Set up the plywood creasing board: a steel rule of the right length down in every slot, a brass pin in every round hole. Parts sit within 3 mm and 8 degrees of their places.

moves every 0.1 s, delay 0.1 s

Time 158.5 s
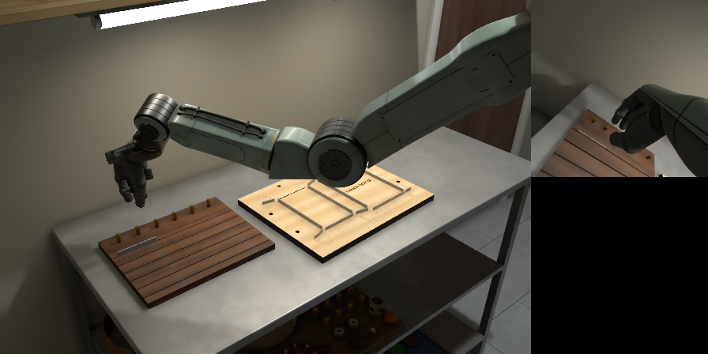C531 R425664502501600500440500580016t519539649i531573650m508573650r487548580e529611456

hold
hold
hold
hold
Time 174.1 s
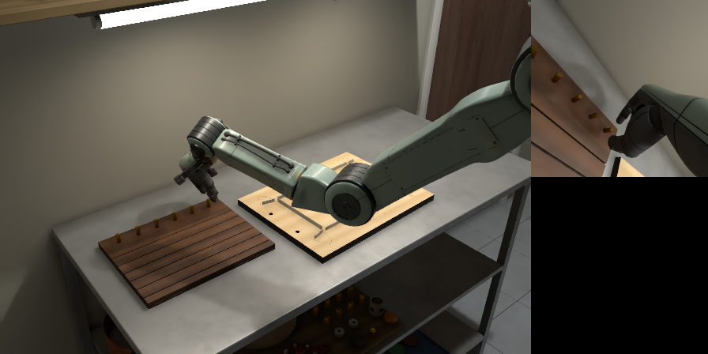C531 R462689545528594520441500581013t520534649i521580650m508552590r486548580e542643469

R499512500t499505500i500494500
R500507500t499504500i500494500
Rt500504500i501495500
Rt500504500i501494500
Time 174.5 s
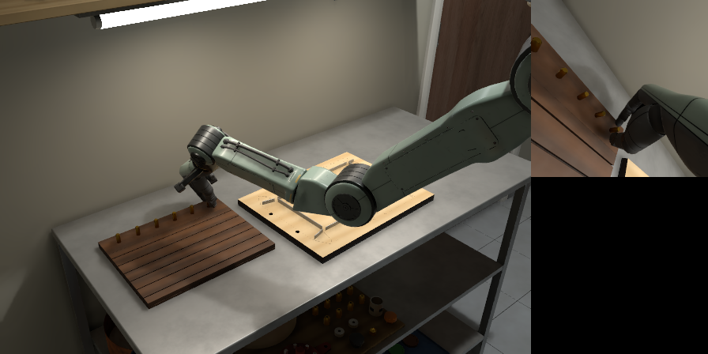C531 R462692545528594520441500581004t519539649i521573650m508552590r486548580e542643469

Rt500505500i501494500
Rt500505500i500494500
Rt500502500i500497500
Rt501503498i501495498m500500499r500500499
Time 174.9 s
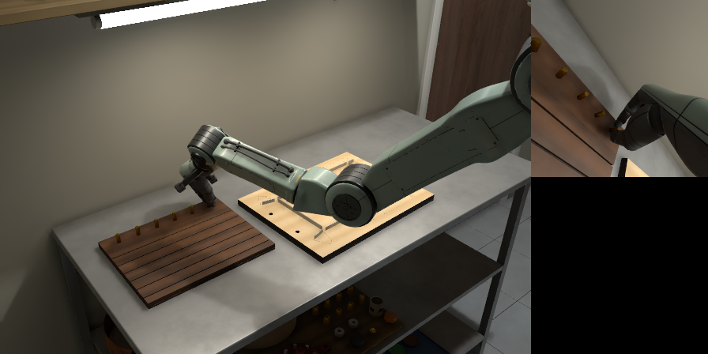C531 R462692545528594520441500581000t519543649i521569651m508552590r486548580e542643469

Rt501507497i502491496m500500497r500500497
Rt501511497i502489496m500499496r500500496
Rm500500496
R500498500t501510497m500500496r500500496
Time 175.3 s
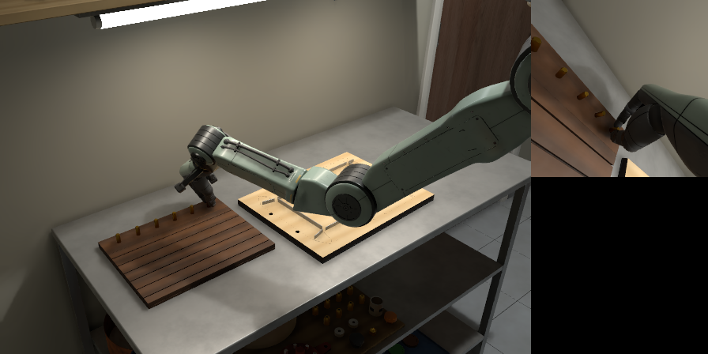C531 R462692545528594520441500581000t519544649i522568650m508552586r486548576e542643469

R500491500m500500496
R501483500m500500496r500500497
R508476503m500500496r500501497
R518474508
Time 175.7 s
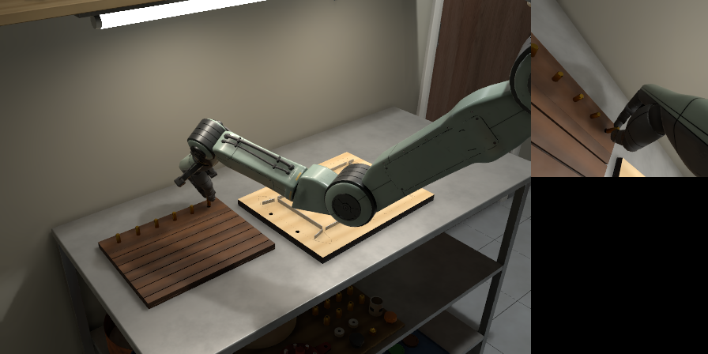C531 R463686545527594520441500581000t519544648i522568650m508552581r486549572e543643469

R531480515m500500496r500501497
R543488521
R552495525500499500500m500501497r500501497
R557498527
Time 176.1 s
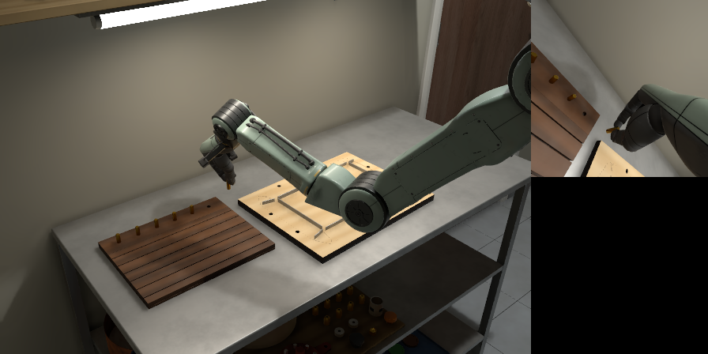C531 R481679553527594521440499580000t519544648i522568650m508553577r486550569e553650471

R559500528
R559500528500500499500m500501499r500501499
R559500528
R559500528500499499500
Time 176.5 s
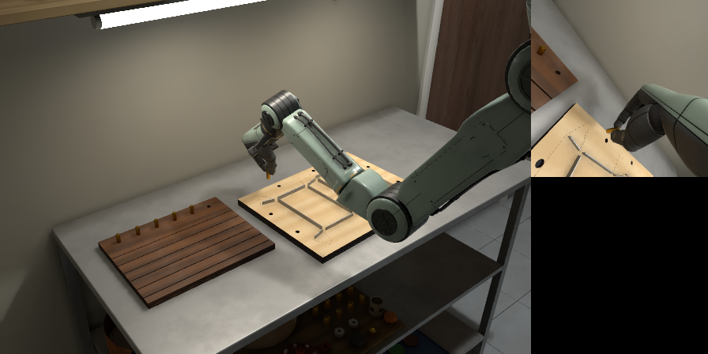C531 R508679565527594521440499580000t519544648i522568650m508554575r486551567e568657473

R559500527
R559500527
R558500528
R558500528500500499500
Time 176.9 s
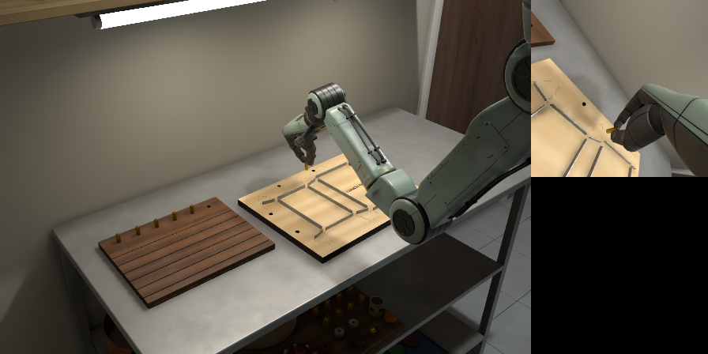C531 R534679577527594521439500579000t519544648i522568650m508554575r486551567e580659475

R558500527
R557500526
R553500525500499500500
R548500523
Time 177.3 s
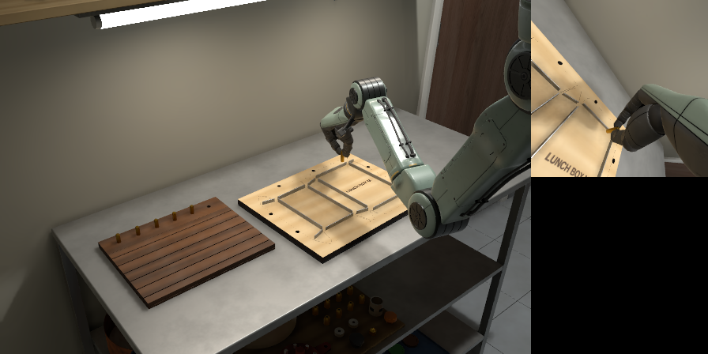C531 R559679588527594521438500578000t519544648i522568650m508554575r486551567e589659480

R540503519
R531507514
R519511508
R510512504
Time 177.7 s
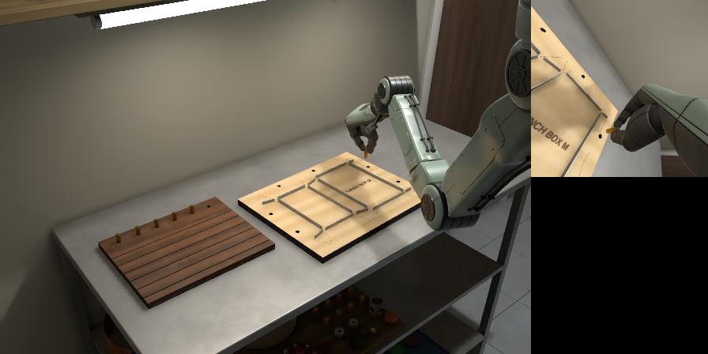C531 R574682594526594521438500578000t519544648i522568650m508554575r486551567e595658482

R503509501
hold
R500500500
hold
hold
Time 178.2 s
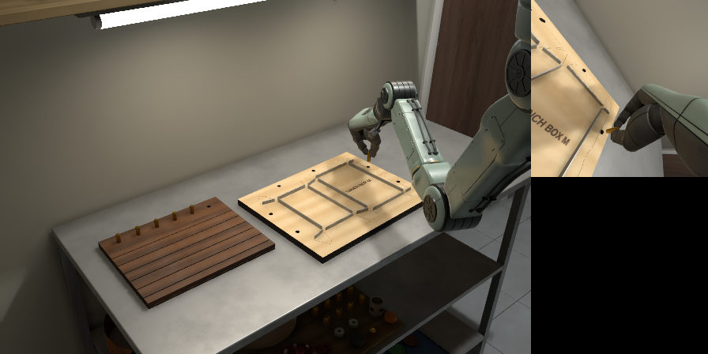C531 R575685594527594521438500578000t519544648i522568650m508554575r486551567e595659482

hold
R500506500
R500511499
R500511499
R500507501
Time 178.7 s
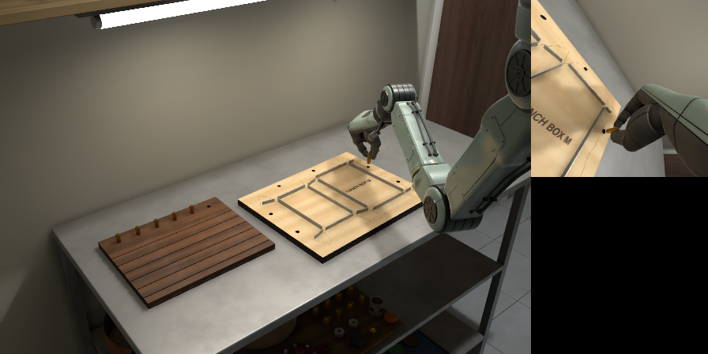C531 R575688594527594521438500578000t519544648i522568650m508554575r486551567e595659481

R500504502
R500503502
R500503500
R501503499
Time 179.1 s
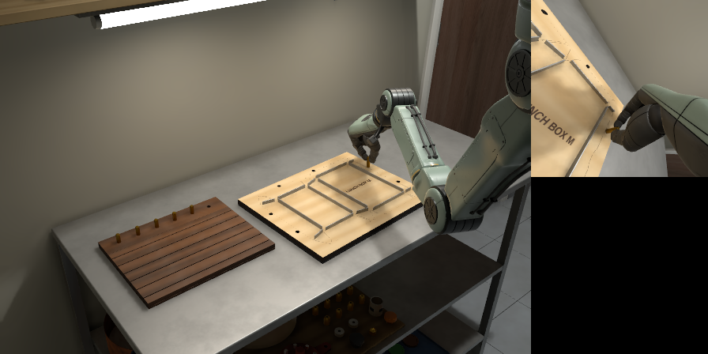C531 R575690595527594521438500578000t519544648i522568650m508554575r486551567e595659481

hold
hold
hold
R500502500
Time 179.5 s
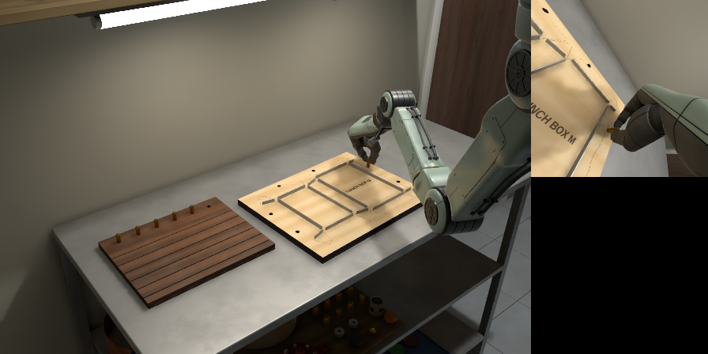C531 R575690595527594521438500578000t519544648i522568650m508554575r486551567e595660480

R500504500
R501505500
R501504500
hold
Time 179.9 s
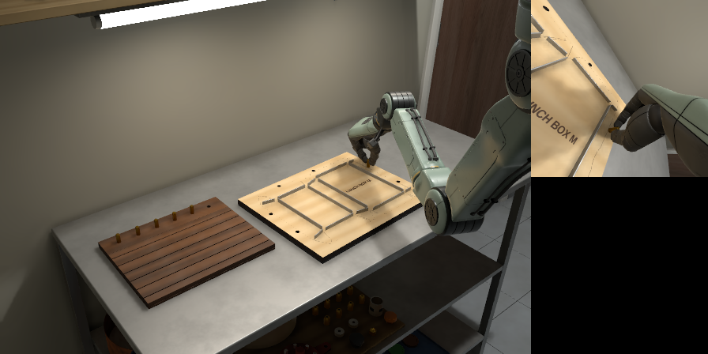C531 R575692595527594521438500578000t519544648i522568650m508554575r486551567e596660480

R500501500
hold
hold
Rt502506498i501492497
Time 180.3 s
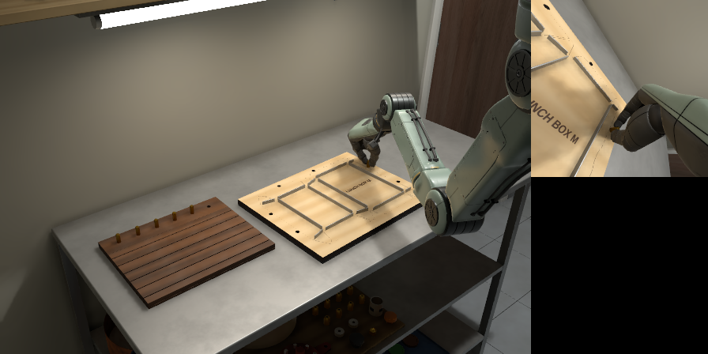C531 R575693595527594521438500578000t519544648i522568650m508554575r486551567e596660480

R500501500t500502499i500497499
Rt499500500i500501500
Rt499500500
Rt500499500i500501500
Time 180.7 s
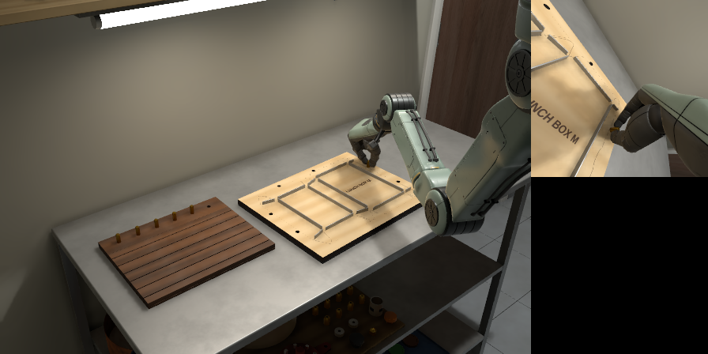C531 R575693595527594521438500578000t519542648i522569650m508554575r486551567e596660480

Ri500501500
Rt501497500i500503500
Rt500494500i499507500m500498503r500499503
Rt500495500m500499505r500499506
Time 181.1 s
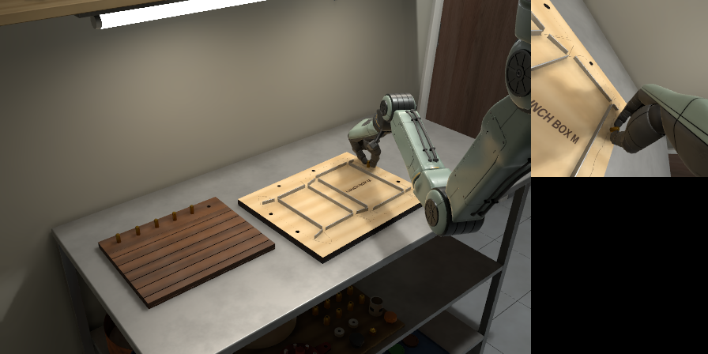C531 R575693595527594521438500578005t519539648i522572650m508554576r486551568e596660480

Rm500499510r500499506
R500499500r500499507
R500492500t500497501i499503500m500500504r500499506
R499484499t500495501i499505500m500500503r500499505
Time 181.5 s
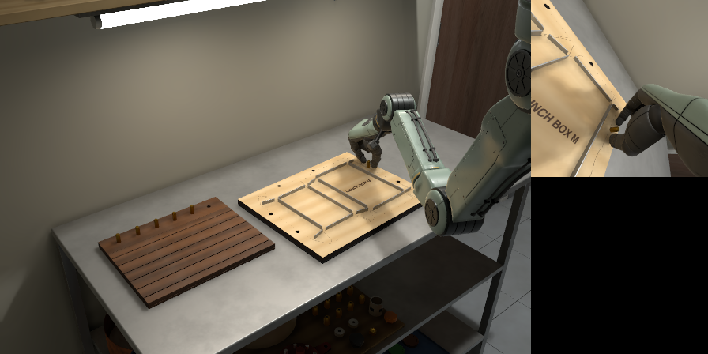C531 R575692595527594521438500578010t519535648i521577650m508553585r486549577e596660480

R492479495500499500500t500496500m500500503r500499503
R482479491
R468487485500498500500m500500502
R457496479500498500500
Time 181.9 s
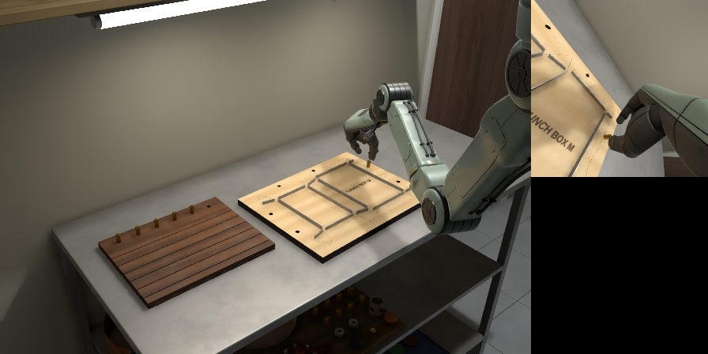C531 R567684591526594522436500577016t519532649i520581650m508552588r486548580e593660480

R450500475500498500500
R446500473499497500500
R444500472499497500500
R443500472500497500500
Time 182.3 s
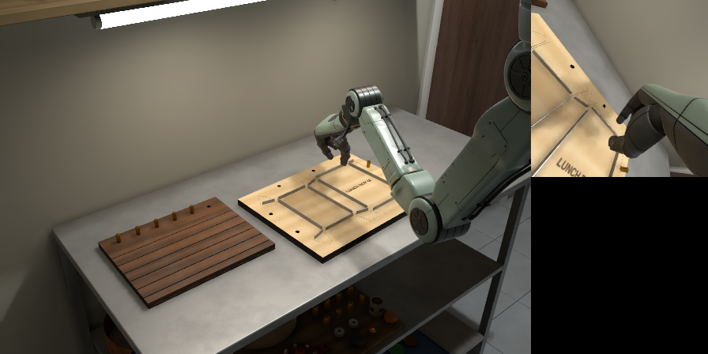C531 R543683580526594523433500575016t519532648i520581650m508552589r486548580e585661475

R443500471500497500500
R444500471500497500500
R444500472500496501500
R444500472500496501500
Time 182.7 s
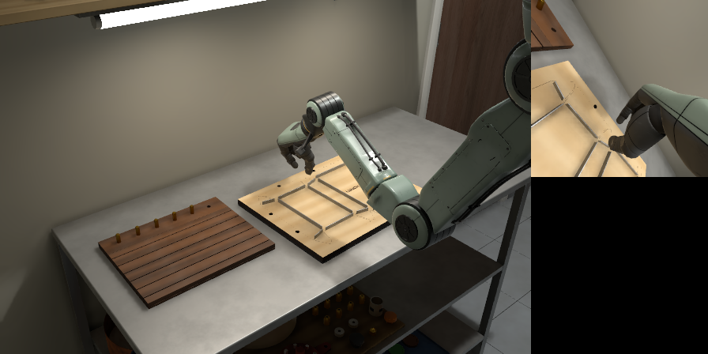C531 R518684568525594525430500571016t519532648i520581650m508552589r486548580e575660471

R444500472499497500500
R443500472499497500500
R443500472500497501500
R444500472500497501500
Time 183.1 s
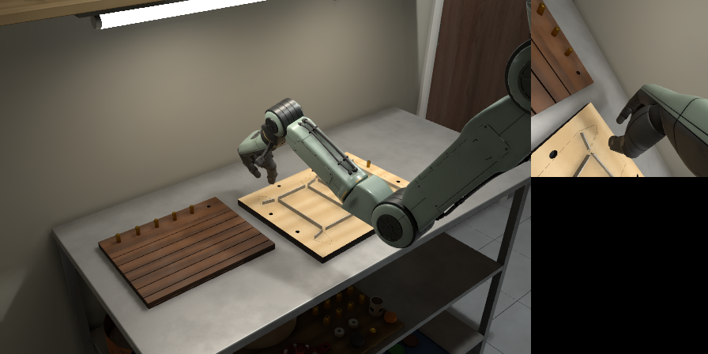C531 R492684556524594525427500568016t519532648i520581650m508552589r486548580e564656469

R445500472500497501500
R445500472500496501500
R449499474
R454499477500497501500
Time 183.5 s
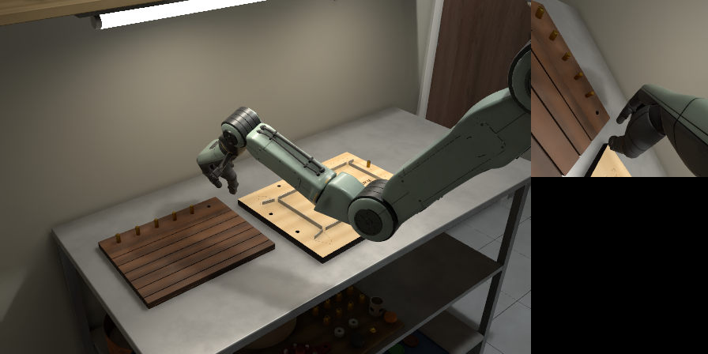C531 R468684544523594526424501565016t519532648i520581650m508552589r486548580e550650468

R462500481
R470501485500498501500
R480504490
R488508494
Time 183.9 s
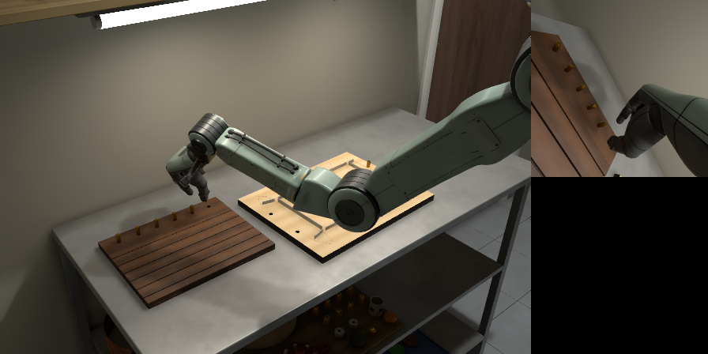C531 R453685538522594527422500563016t519532648i520581650m508552589r486548580e542644466

R495506498
R499502500500499500500
hold
hold
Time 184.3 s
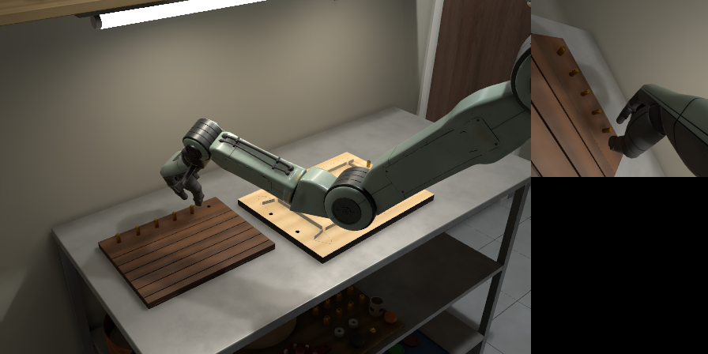C531 R452686537522594527422500562016t519532648i520581650m508552589r486548580e541643466

hold
R500506500t500501500i500496499
R500512500t501505500i501493500
R501514500
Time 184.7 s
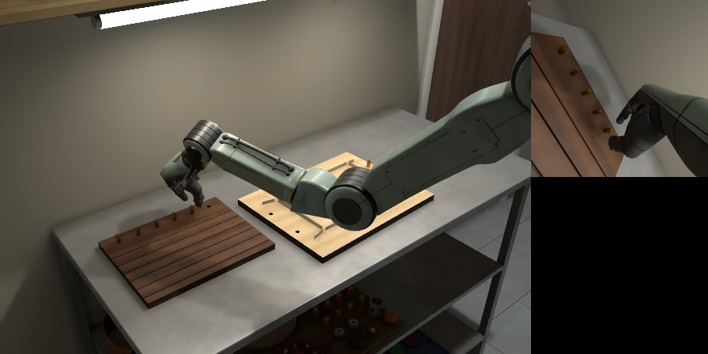C531 R452689537522594527422500562013t519533648i520578650m508552589r486548580e541644466

R501512500t500504500i500495500
R500507501t500503500i501494500
Rt500503500i501494500
Rt500504500i501494500
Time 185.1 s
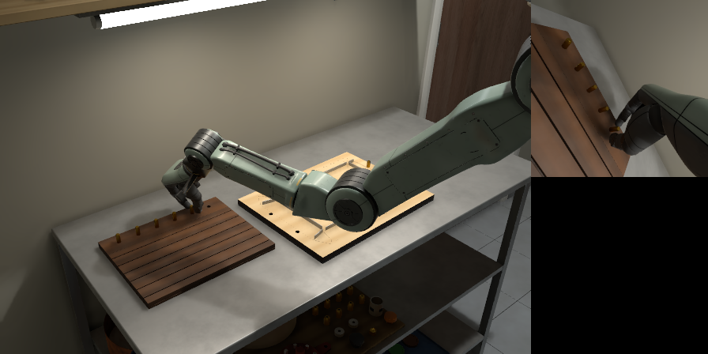C531 R452692537522594527422500562004t520538649i522571651m508552589r486548580e542644466

Rt500504500i501494500
Rt500504500i501494500
Rt500504500i500499499
Rt500502499i500495498
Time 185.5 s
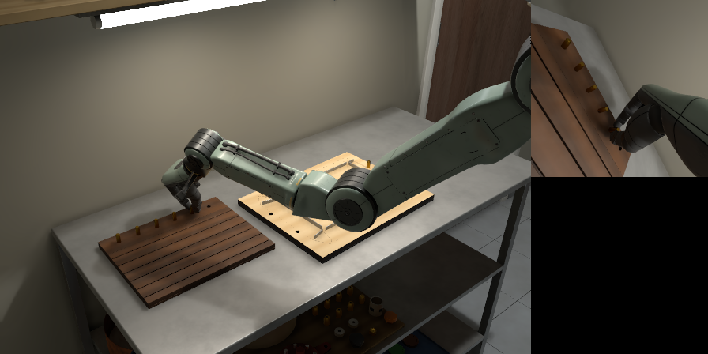C531 R452692537521594527422500562000t520541649i522567651m508552589r486548580e542644466

Rt500506498i501491497m500500498r500500498
Rt501509497i502487496m500500496r500500496
Ri502488496
R501499499m500500496r500500496
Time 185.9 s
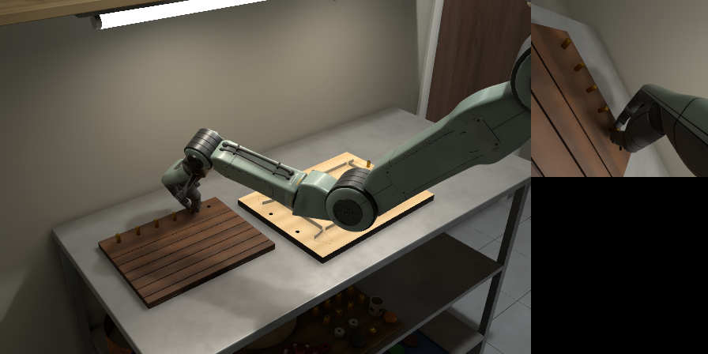C531 R452692538521594527422500562000t520542648i522566651m508552586r486548576e542644466

R501491499m500500496r500500497
R502482500m500500496r500500497
R508475505m500500496r500501497
R517474512
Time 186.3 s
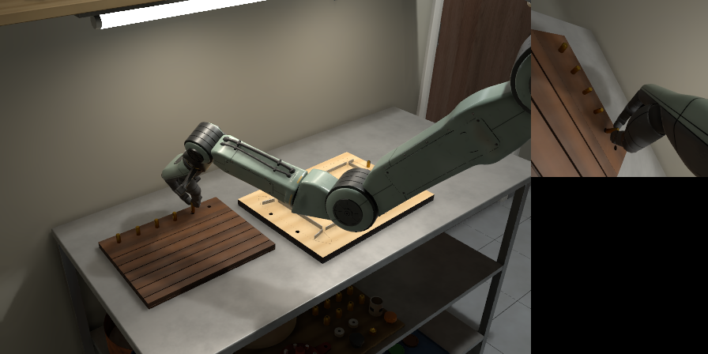C531 R454685538521594527422500562000t519542648i522565650m508553581r486549572e542644467

R530480521500499500500m500500496r500501497
R541488528
R550495534m500501497r500501497
R554498536
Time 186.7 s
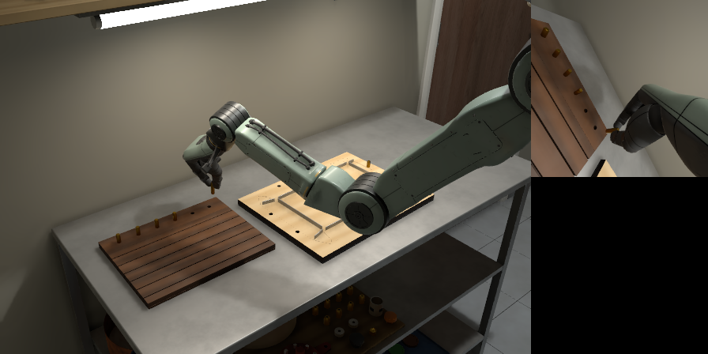C531 R471679549521594528421499561000t519542648i522565650m508553577r486550569e552650470

R555500537
R555500537500499499500r500501499
R555500537
R554500537
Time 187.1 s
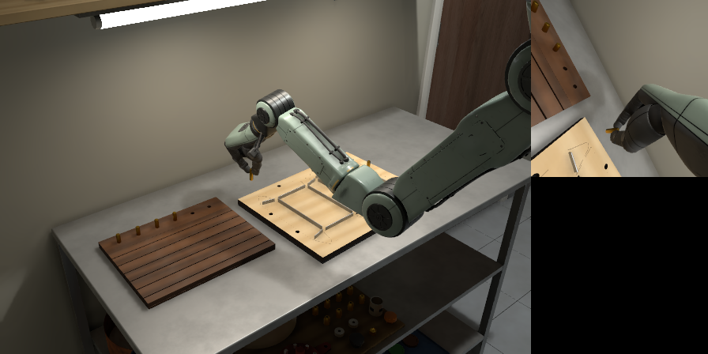C531 R496679565521594528420500560000t519542648i522565650m508554576r486551567e565654475

R555500537500500500500
R554500537500499500500
R550500534
R546501530
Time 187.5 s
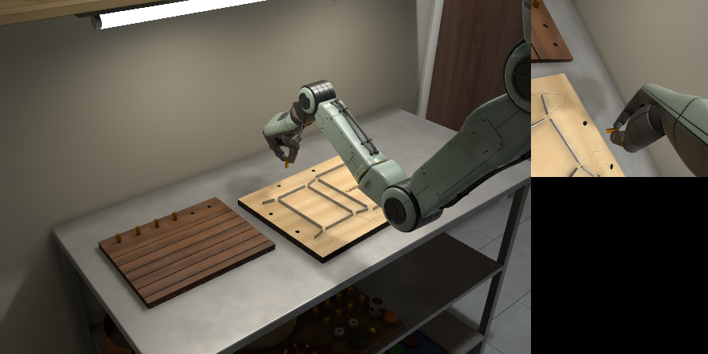C531 R520679581520594528420500559000t519542648i522565650m508554576r486551567e576655481

R538503525
R530506520
R518511513
R509514506
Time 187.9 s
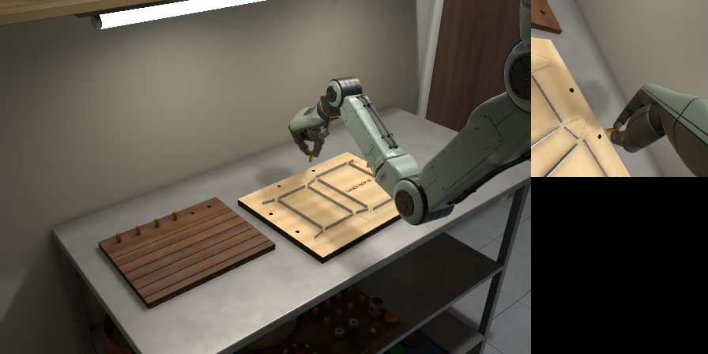C531 R533682589520594528420500559000t519542648i522565650m508554576r486551567e581655484

R503509502
hold
hold
hold
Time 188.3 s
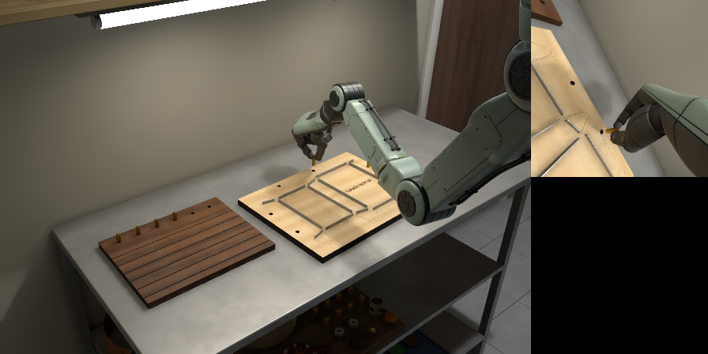C531 R534685590520594528420500560000t519542648i522565650m508554576r486551567e582655484

hold
R500506500t503510497i502490497
R500511500
R500510500
R500506501
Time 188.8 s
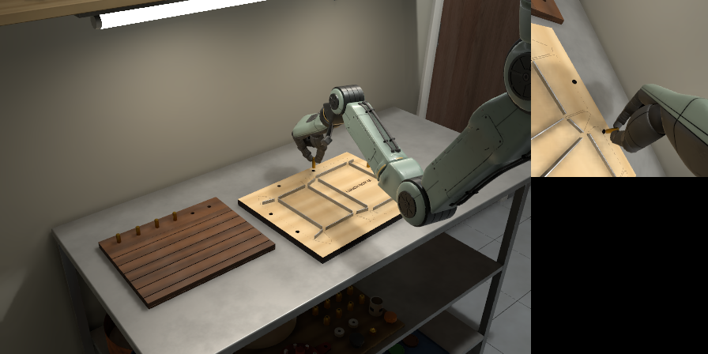C531 R534688590520594528420500560000t520542648i522566651m508554576r486551567e582656483

R500504501
R500503501
R500504501500499500500
R500504500
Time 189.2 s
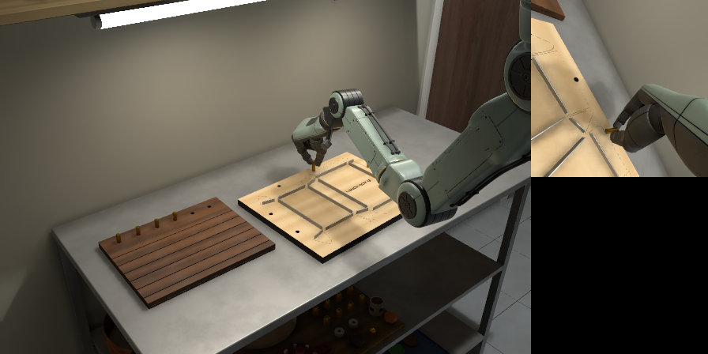C531 R534690590520594528420500560000t520542648i523566651m508554576r486551567e582656483

hold
hold
hold
R499502499
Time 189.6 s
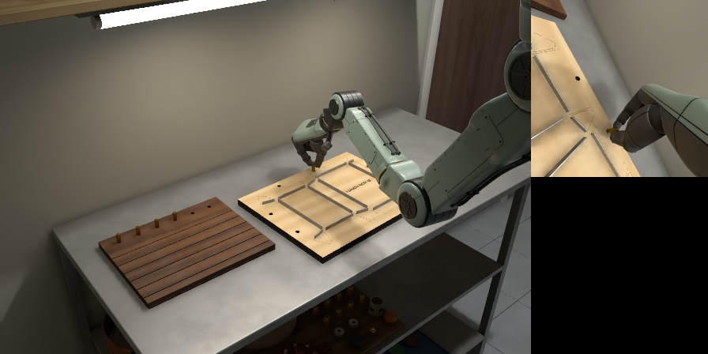C531 R534690590520594528419500559000t520542648i523566651m508554576r486551567e582656483

R499504499
R500505500
R500504500
hold
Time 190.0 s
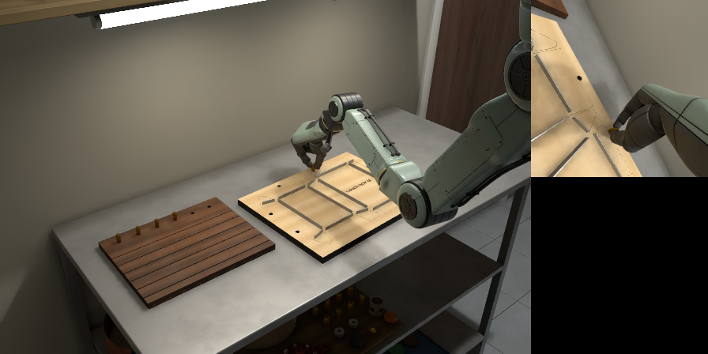C531 R534692590520594528419500559000t520542648i523566651m508554576r486551567e582656483

hold
R500501500t502506498i501492497
R500502500t500502499i500497499
Rt500499500i500501500
